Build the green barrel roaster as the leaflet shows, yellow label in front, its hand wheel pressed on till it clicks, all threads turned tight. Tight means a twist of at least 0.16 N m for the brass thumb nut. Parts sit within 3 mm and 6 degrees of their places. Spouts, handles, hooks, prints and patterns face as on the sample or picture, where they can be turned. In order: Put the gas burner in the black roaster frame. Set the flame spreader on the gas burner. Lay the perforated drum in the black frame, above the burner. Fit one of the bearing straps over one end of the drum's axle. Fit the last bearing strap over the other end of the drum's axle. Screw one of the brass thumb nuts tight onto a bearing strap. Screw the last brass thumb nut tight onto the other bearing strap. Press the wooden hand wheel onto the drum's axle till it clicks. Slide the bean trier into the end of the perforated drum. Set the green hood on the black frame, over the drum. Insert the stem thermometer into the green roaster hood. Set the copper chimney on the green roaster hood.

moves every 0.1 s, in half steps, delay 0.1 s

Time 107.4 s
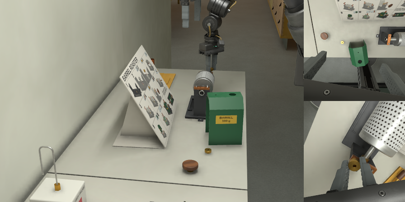C522 R566658712500600500417500444022e609554743 L535582612500600500540500592110e580515566

hold
R500504500
R500506500500508500500
R500504500500548500500
R500500500500590500500
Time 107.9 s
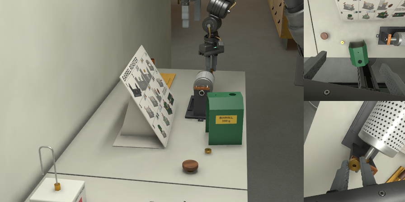C522 R566659712500600500410500457022e609555743 L535582612500600500540500592110e580515566

R500500500500608500500
R500500500500612500500
R500500500500614500500e500516510
R502500501501612498500
R503500500501610498500
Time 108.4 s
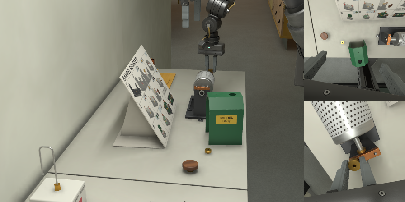C522 R566659712500600500412500548022e609560747 L535582612500600500540500592110e580515566

R503500500500612500500
R503500500500612500500
R503500500501612498500
R503500500501612498500e496518505
R503500500500612500500
